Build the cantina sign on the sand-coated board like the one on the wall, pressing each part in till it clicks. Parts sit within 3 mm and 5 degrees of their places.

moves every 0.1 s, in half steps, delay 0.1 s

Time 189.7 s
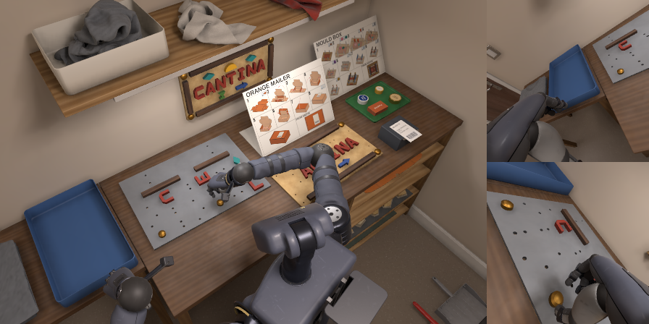C550 R470800458500600500411500547021t515522624i515572626m506544574r490540566l479539560e566763476 L419750348500600500573500432096t515512623i521394624m504394625r487393622l472396602e420741262

R504508500498500500500e508494501
R504518500
R504524500
R502526500
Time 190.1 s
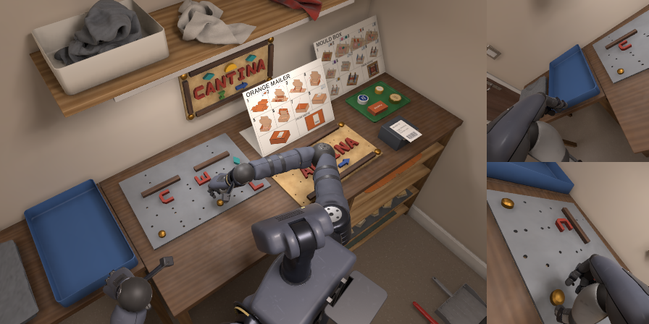C550 R470801458500600499412500547021t515522624i515572626m506544574r490540566l479539560e567763476 L419750347500600500573500432096t515512623i521394624m504394625r487393622l472396602e420741262

R500522500
R500514500
R500506500
R500502500
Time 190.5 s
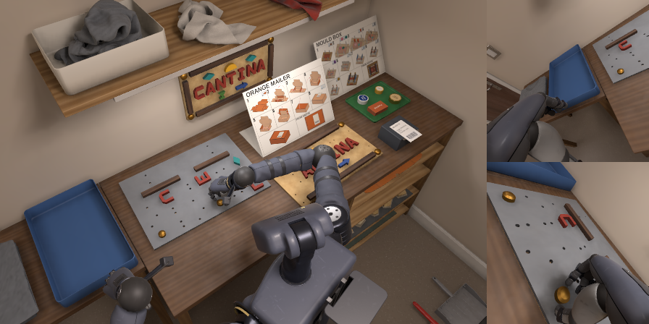C550 R470806458500600500411500547021t515522624i515572626m506544574r490540566l479539560e568765476 L419750347500600500573500432096t515512623i521394624m504394625r487393622l472396602e420741262

Ri500499500
hold
Rt500502500i500495500
Rt500504500i500494500
hold
Rt500504500i500494499
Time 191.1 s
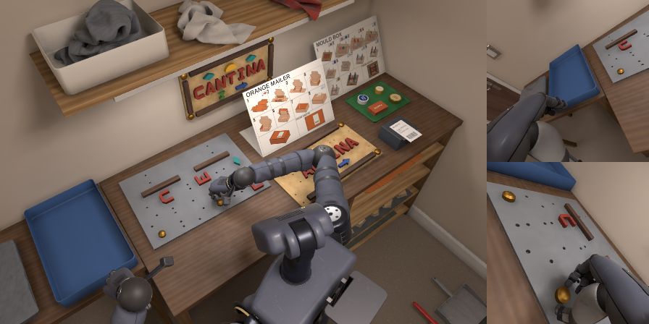C550 R470806458500600500411500547017t515524624i515569626m506544574r490540566l479539560e568765476 L419750347500600500573500432096t515512623i521394624m504394625r487393622l472396602e420741262

Rt500503501i500494500
Rt500503500i501494500
Rt500502499i501497499
Rt500507498i501493498m500500498r500500498l500501498
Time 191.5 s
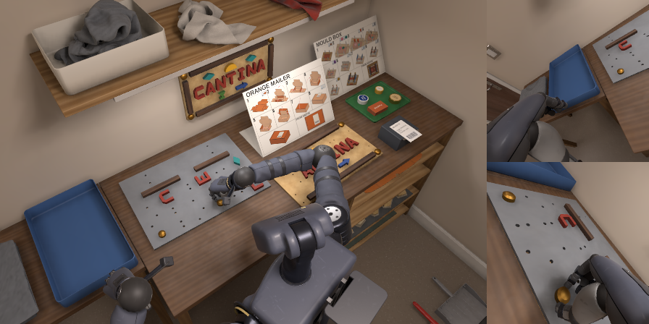C550 R470806458499600500411500547013t515526625i515566626m506544574r490540566l479539560e568765476 L419750347500600500573500432096t515512623i521394624m504394625r487393622l472396602e420741262

Rt501511497i501489496m500500497r500500497l501500497
Rm500500497l501501497
R500500500t502511497i502488497m500500497r500500497l501501497
R500492500i502489497m500500497r500500497
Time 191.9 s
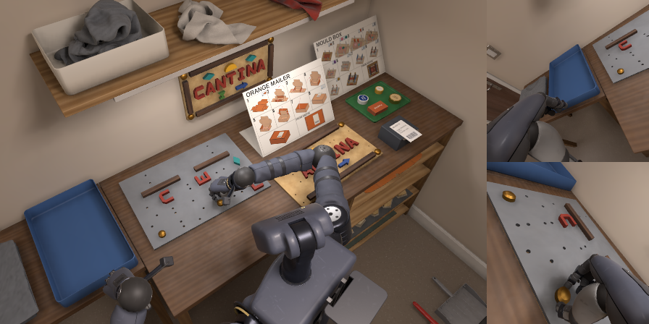C550 R470806458500600500411500547012t515527624i515564625m507544571r490540563l479539557e568765476 L419750347500600500573500432096t515512623i521394624m504394625r487393622l472396602e420741262

R500482500t501511497m500500497l500500498
R502466502m500500497r500500497l500500498
R509456507
R531452526m500500497r500501497l500501498
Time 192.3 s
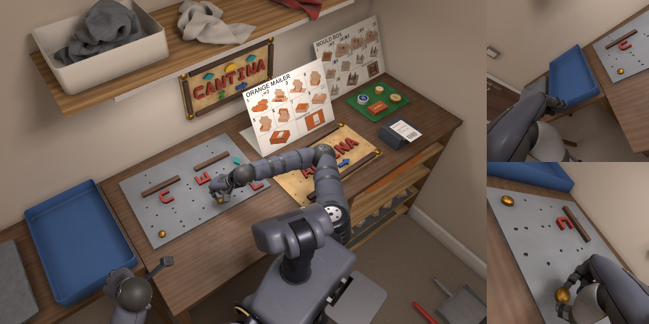C550 R471801459500600499411500546012t515527624i515565625m507544568r490540560l479540554e568763476 L419750347500600500573500432096t515512623i521394624m504394625r487393622l472396602e420741262

R553456544500498500500
R568472558m500500497r500501498l500501498
R574488562500498500500
R575498565498496498500
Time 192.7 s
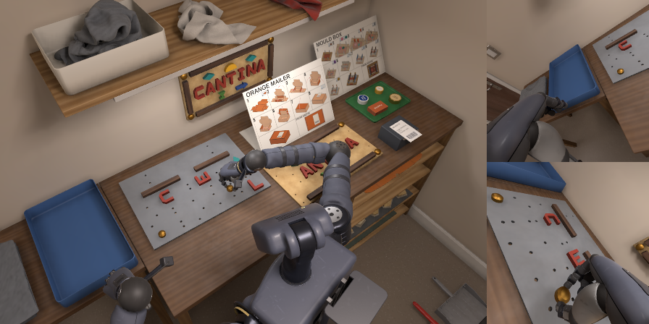C550 R482794468500600500411500546012t515527624i515565625m507544565r490541557l478541552e580758475 L419750347500600500573500432096t515512623i521394624m504394625r487393622l472396602e420741262

R575500565m500501498r499501499
R575500565500498500500
R575500565500498500500
R575500565500498500500r500502499
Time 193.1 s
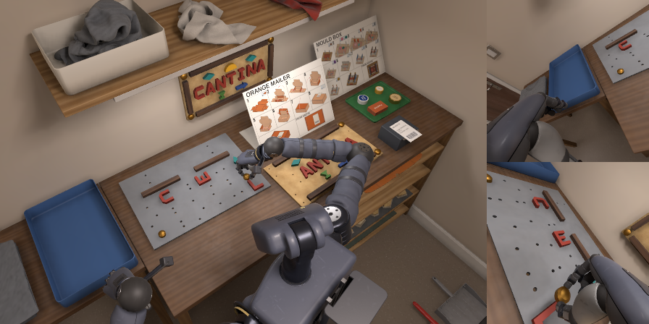C550 R499794482500600499410500544012t515527624i515565625m507545562r490542556l478541551e599755469 L419750347500600500573500432096t515512623i521394624m504394625r487393622l472396602e420741262

R575502565500498500500
R576506563500496500500
R570514558
R550524544
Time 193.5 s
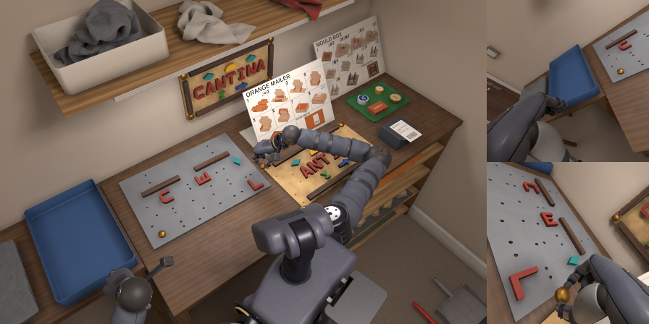C550 R515794496500600499409500542012t515527624i515565625m507545562r490543556l478541551e611751461 L419750347500600500573500432096t515512623i521394624m504394625r487393622l472396602e420741262

R529530525
R513522511
hold
hold
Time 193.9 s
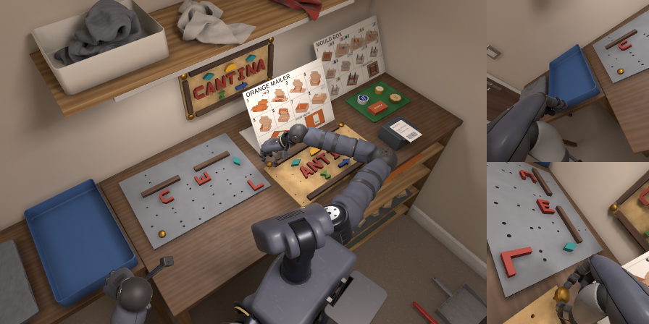C550 R521799501500600499409501541012t515527624i515565625m507545562r490543556l478541551e615749458 L419750348500600500573500432096t515512623i521394624m504394625r487393622l472396602e420741262

hold
hold
R498508498
R498518496
R498520496
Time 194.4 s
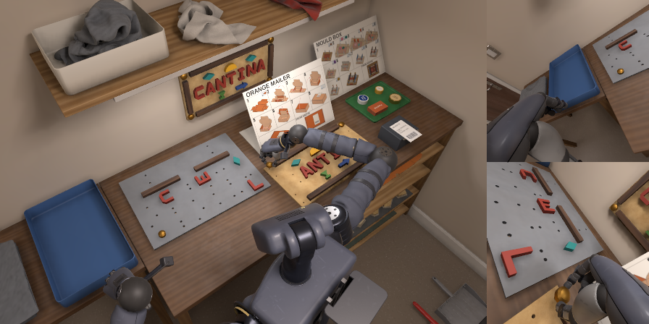C550 R521801501500600499409501541012t515527624i515565625m507545562r490543556l478541551e615749458 L419750347500600500573500432096t515512623i521394624m504394625r487393622l472396602e420741262

R500516500
R500514504
R500512504
R500512502
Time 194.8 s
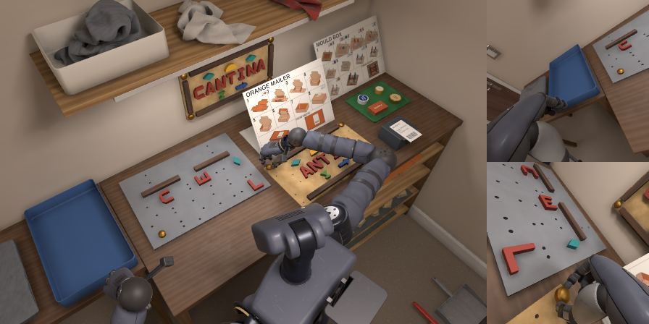C550 R520804501500600499409501541012t515527624i515565625m507545562r490543556l478541551e615750458 L419750347500600500573500432096t515512623i521394624m504394625r487393622l472396602e420741262

R500510500
R500506500
hold
hold
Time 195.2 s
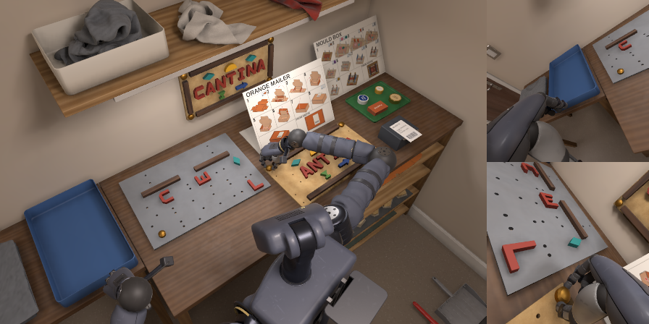C550 R520806501500600499409501541012t515527624i515565625m507545562r490543556l478541551e614750459 L419750347500600500573500432096t515512623i521394624m504394625r487393622l472396602e420741262

Rt502509498i501492498
Rt500503499i500497499
R500498500t500499500i500501500
R500494500t500498500i500502500
R500484500t500497500i500503500
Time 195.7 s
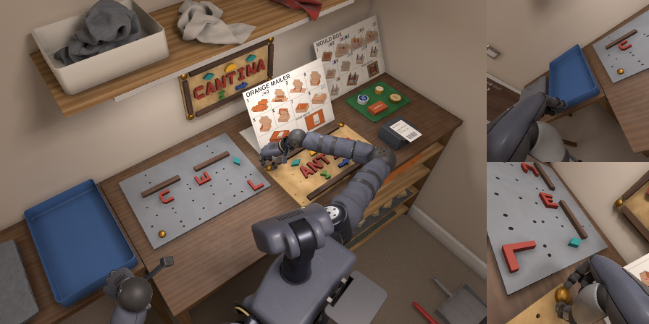C550 R520806501500600499409501541014t515526624i515566625m507545562r490543556l478541551e614750459 L419750347500600500573500432096t515512623i521394624m504394625r487393622l472396602e420741262

R500474498
R504474496i500503500m500500501r500499501l500500501
R511480495m500499506r500498504
R523490488i500502500m500500507r500499503l501498505
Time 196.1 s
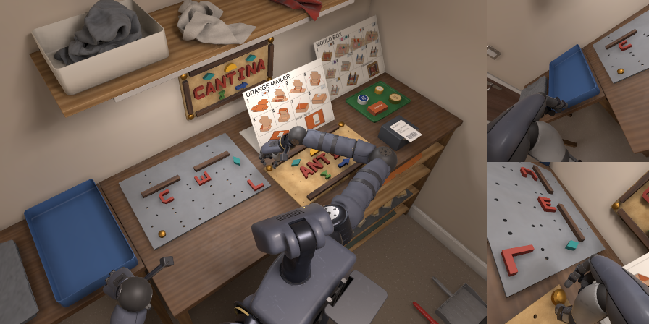C550 R521801501500600499409501541018t515524624i515569625m507545562r490543556l478541551e615749458 L419750347500600500573500432096t515512623i521394624m504394625r487393622l472396602e420741262

R530500483m500500506r500498506l500499503
R523510488m499500506r500500504l501497504
R511514495500498500500m499500502r500500504l501498503
R502520498m500500502r500500502l501499503
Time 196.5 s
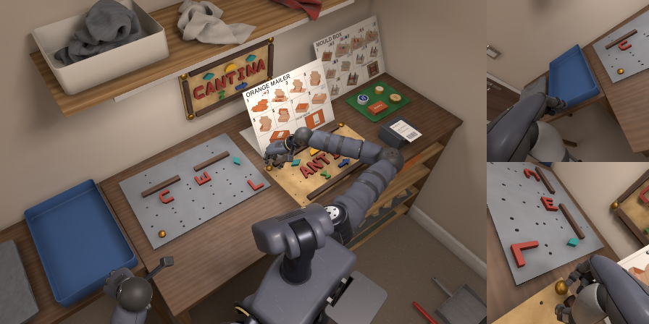C550 R526801498500600499409501541019t515523624i515571625m507544570r490541562l478540556e619747454 L419750347500600500573500432096t515512623i521394624m504394625r487393622l472396602e420741262

R500526500m500500502r500500502
R502536498m500500502r500500502
R504544498r500500502l500501501
R506544499i500504502m500500501r500499501
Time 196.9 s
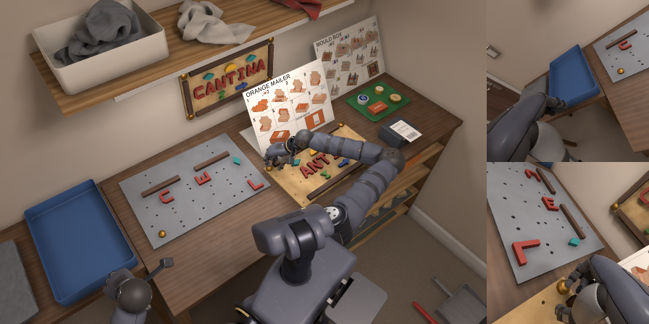C550 R525802498498600501409498541018t515523624i515568624m506544573r490541565l479538558e619746454 L419750347500600500573500432096t515512623i521394624m504394625r487393622l472396602e420741262

hold
Ri500506503
hold
R506540499t500494501i500513503
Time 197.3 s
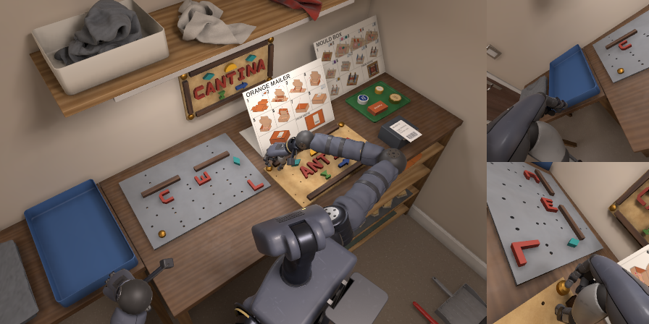C550 R525803498496600502409496541017t515523624i515567624m506544574r490540566l479539559e620746454 L419750346500600500573500432096t515512623i521394624m504394625r487393622l472396602e420741262

R506528499t500486501i500524502
R506512499t500486501i501528501
R502498500t500490500i501530500
R494478503i500520498
